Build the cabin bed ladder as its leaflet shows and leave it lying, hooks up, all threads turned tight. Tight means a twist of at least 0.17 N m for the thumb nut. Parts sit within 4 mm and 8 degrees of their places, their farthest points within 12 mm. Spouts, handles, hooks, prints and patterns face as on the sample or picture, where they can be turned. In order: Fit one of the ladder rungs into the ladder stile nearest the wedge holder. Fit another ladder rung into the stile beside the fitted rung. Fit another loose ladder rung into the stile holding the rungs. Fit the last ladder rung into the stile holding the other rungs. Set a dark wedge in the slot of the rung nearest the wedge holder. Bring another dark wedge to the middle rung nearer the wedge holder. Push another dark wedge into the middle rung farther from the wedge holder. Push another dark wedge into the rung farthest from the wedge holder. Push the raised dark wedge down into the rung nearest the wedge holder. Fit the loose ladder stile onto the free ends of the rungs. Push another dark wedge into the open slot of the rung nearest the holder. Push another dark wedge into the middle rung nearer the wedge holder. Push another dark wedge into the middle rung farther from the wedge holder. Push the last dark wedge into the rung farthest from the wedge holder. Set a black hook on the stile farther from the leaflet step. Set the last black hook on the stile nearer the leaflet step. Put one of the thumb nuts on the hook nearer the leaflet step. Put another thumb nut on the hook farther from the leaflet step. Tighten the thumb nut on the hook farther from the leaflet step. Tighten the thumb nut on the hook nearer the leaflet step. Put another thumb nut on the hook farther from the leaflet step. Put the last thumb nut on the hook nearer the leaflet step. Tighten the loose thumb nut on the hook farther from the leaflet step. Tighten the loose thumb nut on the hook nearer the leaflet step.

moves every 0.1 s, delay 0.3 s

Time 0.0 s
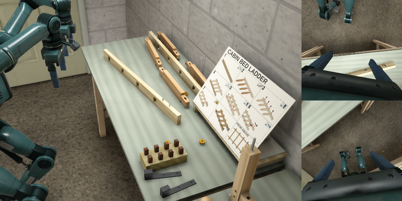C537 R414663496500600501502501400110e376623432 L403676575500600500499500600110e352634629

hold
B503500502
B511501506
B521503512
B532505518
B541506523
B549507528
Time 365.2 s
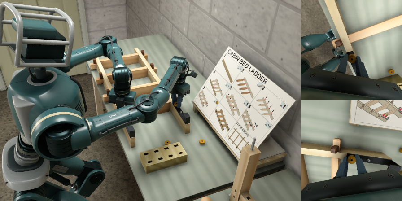C537 R530725533500600500557500418024e496677466 L469725511500600499595500467024e449675584

R499500500500553500500 L501500500500553500500
R499500500500553500500 L501500500500553500500
R499500500500554500500e500498501 L501500500501554500500
R499500500501553500500 L501500500501553500500
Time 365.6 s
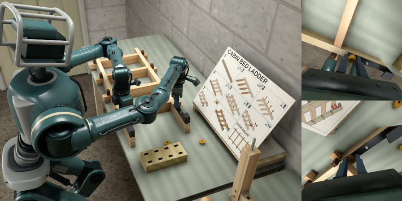C537 R530725533500600500479500402024e496678467 L469725511500600499540499408024e449676584

R499500500501553500500 L501500500500553500500
R499500500500550501500 L501500500500550500500
R499500500500531500500 L501500500500531500500
R499500500500511500500 L501500500500511500500
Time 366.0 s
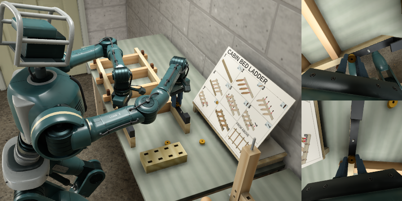C537 R530725533501600500414500448024e496679467 L469725511500600499461499408024e449677583

hold
hold
R499500500500499500510 L500500500500499500510
R499500500500494500509 L500500500500495500508
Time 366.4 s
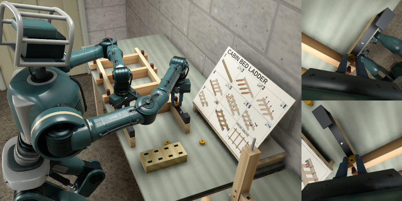C537 R530725533500600500400500494023e495679467 L469725511500600499423499437024e449678583

R500500500500476500500 L500500500500476500500e500496500
R501500500500457500500 L500500500500456500500
R501500500500448500500 L500500500500448500500
R500500500500446500500e501496500 L500500500500447500500
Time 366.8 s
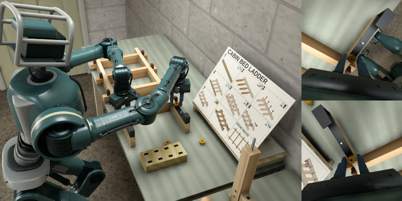C537 R529725533500600500400500491032e495680467 L469725511500600499424499435034e449678583

R500500500500447500500 L500500500500447500500
R500500500500447500500 L500501500500446500500
R500501500499446500500 L500501500501446500500
R500499500499446500500 L500499500501447500500
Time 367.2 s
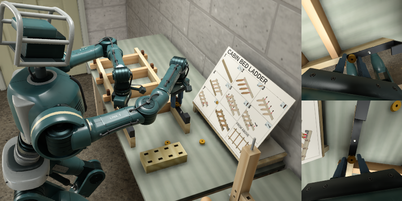C537 R530725533500600500432500426032e495679467 L470725511500600499488499401032e449677584

R499499500500447500500 L500499500500447500500e500496501
R500500500500447500500e502495499 L500500500500446500500
R501500500499446500500 L500500500500446500500
R500499500499447500500 L500499500500447500500
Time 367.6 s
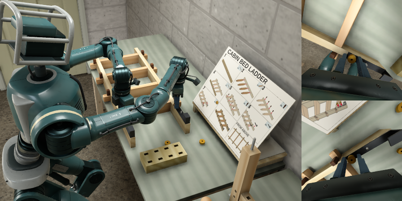C537 R530725533500600500508500400032e495678467 L469725511500600500564500423032e449677583

R499500500500446500500 L500500500500446500500e500494499
R500501500500446500500 L500501500500446500500
R500500500500446500500 L500500500500446500500
R500500501500447500500 L500500500500447500500
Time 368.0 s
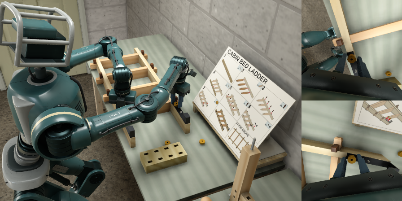C537 R530725533500600500578500437032e495677467 L469725511500600499600500495032e449676584

R500500500499447500500 L500500500501447500500
R500500500499447500500e500496501 L500500500500447500500
R500500500500446500500 L500500500500446500500
R501500500500446500500 L500500500500446500500
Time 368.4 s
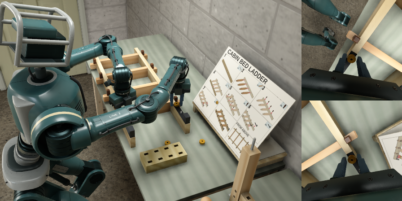C537 R530725533500600501599500514032e496677466 L469725511500600499572501570032e449674584

R500500500500446500500 L500500500500446500500e500495499
R500500500500446500500 L500500500500446500500
R500500499500447500500 L500500500500447500500
R500500500500447500500 L500500500500447500500
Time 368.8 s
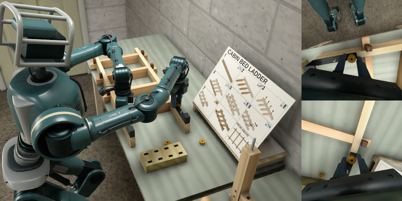C537 R530725533500600500548500588032e496676467 L470725511499600499488501599032e449673584

R500500500500447500500 L500500500500447500500
R500500500500450500468e501497500 L500500500500450499468e499494501
R500500500500470500500 L500500500500470500500
R500499500500494500500 L500500500500494500500
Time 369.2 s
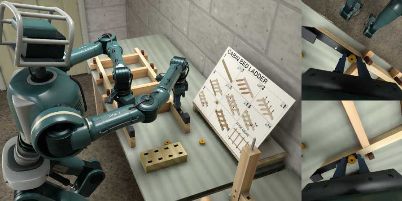C537 R530725533500600500479500598032e496677466 L470725511499600499426500567032e449672584

R500500500500521500500 L500500500500522500500
R500500500500543500500 L500500500500543500500
R500500500500553500500 L500500500500552500500
R500500500500554500500e500498500 L500500500500554500500e500504500
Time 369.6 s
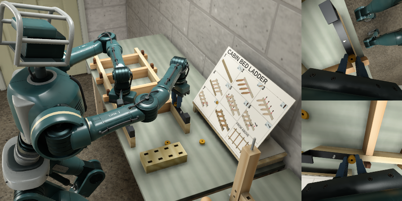C537 R530725533500600500438500579023e496676466 L469725511500600499404500527024e448671584

R500500500500554500500 L500500500500554500500
R500500500500553500500 L500500500500553501500
R500500500500553500500 L500500500500553501500
R500500500500554500500 L500500500500554500500e500500500
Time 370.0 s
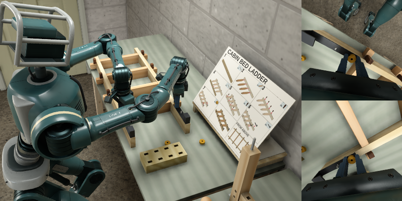C537 R530725533500600500506500600022e496676466 L470725511500600499447501585024e448673584

R500500500500554500500 L500500500500554500500
R500500499500554500500 L500500501500554500500
R500500499500554500500e501499499 L500500501500554500500
R500500499500553500500 L500500500500553500500
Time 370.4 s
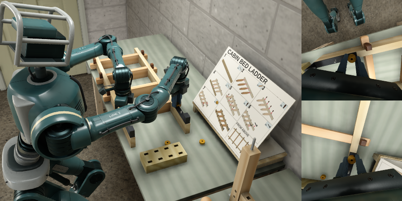C537 R530725533500600500577500564022e496677467 L470725511499600499525501597024e449674584

R500500500500553500500 L500500500500553500500
R499500500500554500500 L500500500500554500500e500498500
R499500500500553500500 L500500501500553500500
R499500500500553500500e500499501 L501500501500553500500
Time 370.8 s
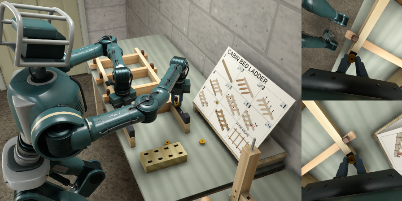C537 R530725533500600500599500487022e496677466 L469725511499600499588501548024e449675584

R499500500500553500500 L501500501500553500500
R499500500500553500500 L501500500500553500500
R499500500500553500500 L501500500500553500500
R499500500500554500500e500500501 L501500500500554500500
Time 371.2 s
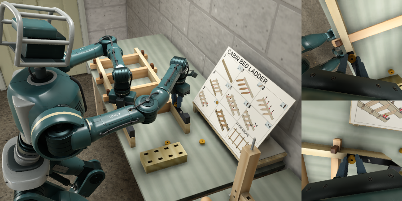C537 R530725533500600500558500418022e495678467 L469725511499600499595500468024e449675584

R499500500500554500500 L501500500500554500500
R499500500500553500500 L501500500500553500500
R499500501500553500500 L501500500500553500500
R499500501500553500500e499498500 L501500500500554500500e501499501
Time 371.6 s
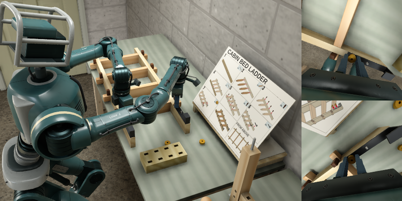C537 R530725533500600500480500402022e495678467 L469725511500600499541500409024e449677584

R499500501500554500500 L501500500500554500500
R499500500500550500500 L501500500500549500500
R499500500500531500500 L501500500500531500500
R499500500500510500500
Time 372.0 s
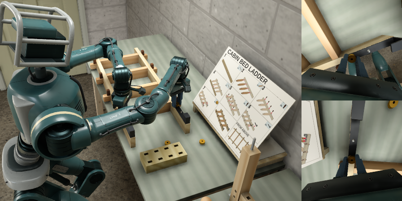C537 R530725533500600500415500448022e495679467 L469725511500600499461499408024e449677584

hold
R499500501500500500500 L501500500500500500500
hold
hold
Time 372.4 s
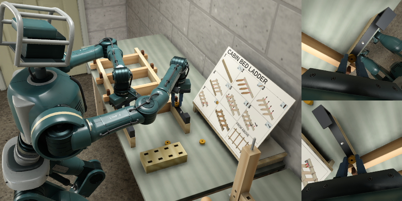C537 R530725533500600500400500493022e495679467 L469725511499600499423499436024e449678584

R499500500500499500510 L501500500500499500510
R499500500500494500500 L501500500500495500509
R500500500500476500500 L500500499500476500500
R501500500500457500500 L499500499500456500500
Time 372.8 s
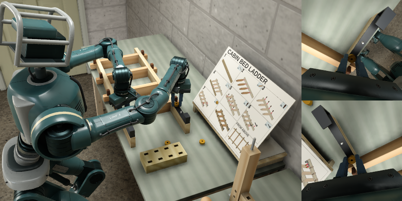C537 R530725533500600500400500494022e495679467 L469725511499600499423499437025e449678584

R500500500500448500500 L499500500500448500500e500495500
R500499500500447500500 L500500500500447500500
R501499500500446500500 L500500500500446500500
R500500500500446500500e501495498 L500500500501446500500
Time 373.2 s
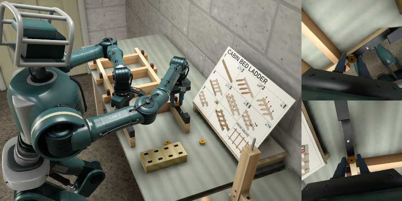C537 R529725533500600500419500442032e495679467 L469725511499600499468499405033e449677584

R500500500500447500500 L500500500501447500500
R500500500500447500500 L500500500500447500500
R500500500500446500500 L500500501500446500500
R500500500499446500500 L500500500500446500500
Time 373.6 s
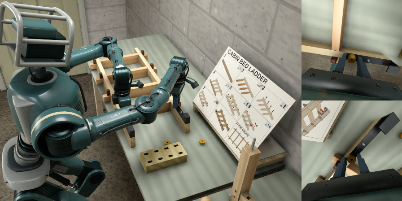C537 R530725533500600500487500401032e496678467 L470725511499600500547500412033e449676583

R500500500499447500500 L500500500500447500500e500497500
R500500500500447500500 L500500500501447500500
R500500500500447500500 L500500500501447500500
R500500500500446500500 L500500500500446499500
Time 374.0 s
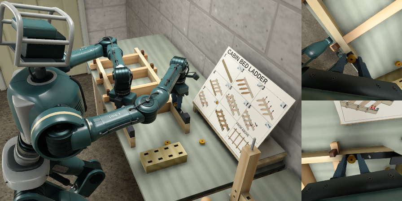C537 R530725533500600500556500417032e496678467 L470725511499600499594500465033e449676584

R500500500500446500500e501496499 L500500500500446499500e499495500
R500500500500447500500 L500500500500447500500
R500499500500447500500 L500500500500447500500
R500500500500447500500 L500500500500446500500
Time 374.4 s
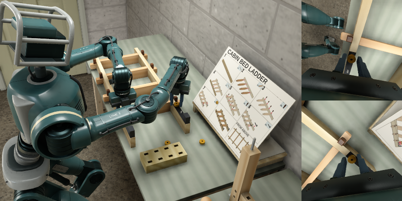C537 R529725533500600500599500484032e495678467 L469725511500600500589500545033e449675584

R500500500500447500500 L500500500500447500500
R500500500500447500500 L500500500500447500500e499497502
R500500500500446500500 L500500500500446500500
R500500500500446499500 L500500500500446500500
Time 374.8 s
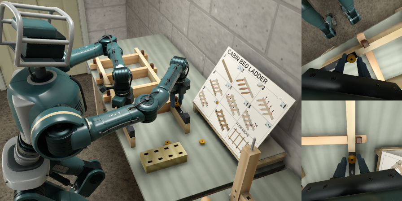C537 R530725533500600500579500561032e496677466 L469725511500600500528500596033e449674584

R500500500500447499500e500497501 L500500500500447499500e499495499
R500500500500447500500 L500500500500447499500
R500500500500447500500 L500499500500447500500
R500500500499450500468 L500500500500450500467
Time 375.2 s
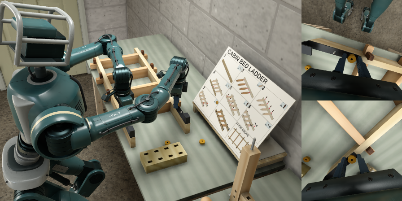C537 R530725533500600500509500600032e496677466 L469725511499600500449500586033e449673584

R500500500500470500500 L500500500500470500500
R500500500500494500500 L500500500500494500500
R500500500500522500500e501498500 L500500500500522500500
R500500500500543500500 L500500500500544500500
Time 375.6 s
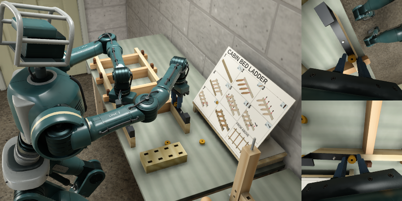C537 R529725533500600500439500579026e496676467 L469725511500600500404500529028e449672584

R500500500500552500500 L500500500500552500500
R500500500500553500500 L500500500500553500500e500501500
R500500500500554500500 L500500500500554500500
R500500499500554500500e501499499 L500500500500553501500
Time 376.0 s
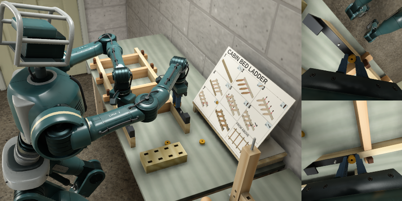C537 R529725533500600500476500597023e496676467 L469725511500600500424500565023e449672584

R500500499500553500500 L500500500500553501500
R500500499500553500500 L500500500500554501500
R500500500500554500500 L500500500500554500500
R500500500500554500500e500499500 L500500500500553500500e500500500
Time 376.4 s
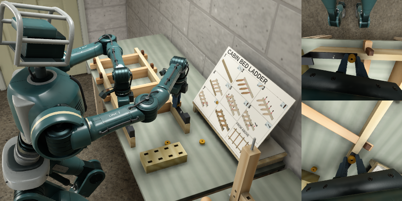C537 R530725533500600500555500584023e496676467 L470725511500600499495501600023e449673584

R500500500500554500500 L500500501500553501500
R500500499500554500500 L500500501500554500500
R500500499500553500500 L500500501500553500500
R499500500500553500500 L500500500501553500500
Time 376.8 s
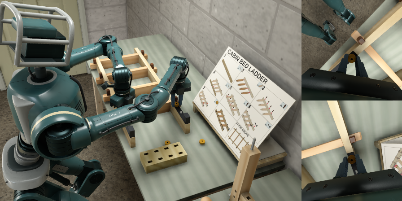C537 R530725533500600500599500517023e496677467 L469725511500600499570501572023e449675584

R499500500500554500500e501498500 L501500500501554500500
R499500500500553500500 L501500500500554500500e500498500
R499500500500553500500 L501500501500554500500
R499500500500551500500 L501500501500551500500
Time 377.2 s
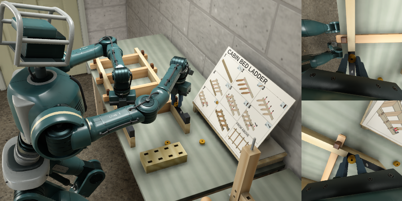C537 R530725533500600500580500439023e496678467 L469725511500600499600500498023e449676584

R500500500500491500500 L500500500500491500500
hold
hold
hold
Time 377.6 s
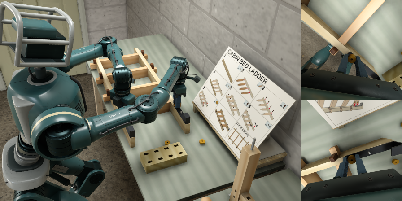C537 R530725533500600500525500403023e496677466 L469725511499600499578500437023e449676584

hold
R500500500500505500500 L500500500500501500500
R500500500500511500500 L500500500500503500500
R500500500500514500500 L500500500500505500500
R500500500500514500500 L500500500500505500500
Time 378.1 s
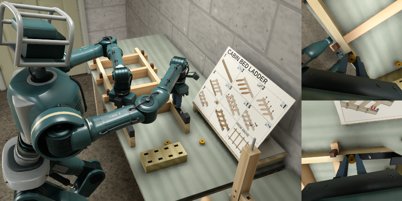C537 R530725533500600500547500412022e496678466 L469725511500600499590500456023e449676584

R500500500500510500500 L500500500500504500500
hold
hold
hold
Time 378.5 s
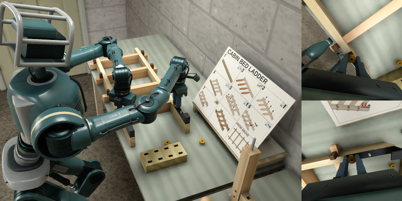C537 R530725533500600500532500405022e496678467 L469725511500600499588500453023e449676584

hold
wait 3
R500500500500501500518 L500500500500501500518
hold
hold
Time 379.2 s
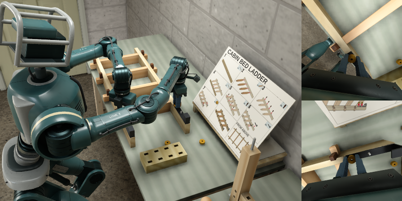C537 R530725533500600500528500404022e496678467 L469725511500600499588500452023e449676584

hold
hold
hold
R501489499
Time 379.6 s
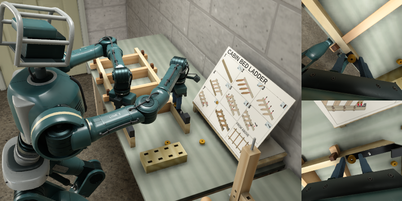C537 R530725533500600500528500404040e496678467 L469725511500600499587500451041e449676584

R502478496
R506472484500499500500e508483486
R511472471 L500498499500500500505
R515479460 L501489499500499500500
R517488456 L504479498500497500500
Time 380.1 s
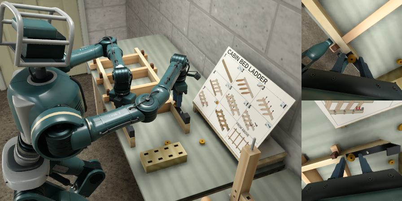C537 R530720532500600500528500404040e496676466 L469725511500600499587500451041e449676584

R518494454 L515474492500487500500
R518497453 L528473486500477500500e513480480
R518499452 L536480481500470500500e515481475
R517499453 L539490479500468500500
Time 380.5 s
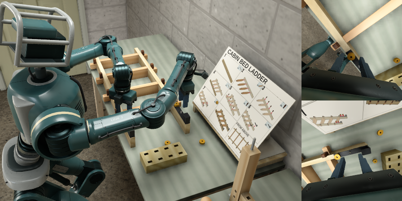C537 R536711516501600501528500404040e502672451 L470721511500600499588500453046e449674583

R518499453e503499465 L540497479500467500500
R518498454e500497465 L540500479500466500500
R518498454 L540500478500466499500
R518499453 L541501478500467499500
